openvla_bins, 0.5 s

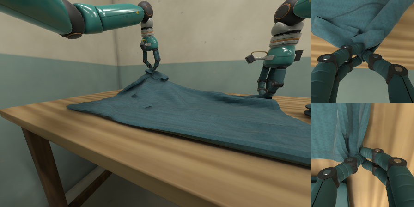R 397 -37 374, 5 94 34, 40 -33 85, 0, tips 0 -6 146, 12 5 147, -12 6 147. L -15 -198 584, 13 82 55, -91 -12 39, 0, tips 0 8 147, 12 -7 148, -12 -7 148. Base. Head 34 15. Camera 116, 0 -97 -26

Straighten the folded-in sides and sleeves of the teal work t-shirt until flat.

131 127 133 134 128 126 0 128 128 128 128 128 128 128 128 128 128 128 128 128 128 128 0 128 128 128 128 128 128 128 128 128 128 128 128 128 128
